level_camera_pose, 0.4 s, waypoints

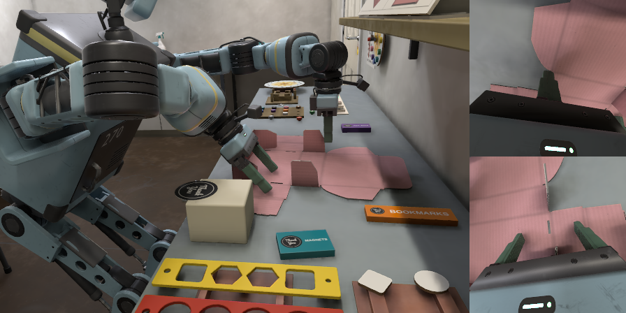R 55 330 728, 62 77 -14, -22 0 -98, 99. L 227 304 890, 3 100 0, -29 0 -96, 0. Base. Camera 349, -2 36 93, 100 7 0
R514583432562577486478500402099 L557576473503600500471500404000 B500500500

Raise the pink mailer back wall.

R513587431561578487478501403100 L549570475515599496471500404000
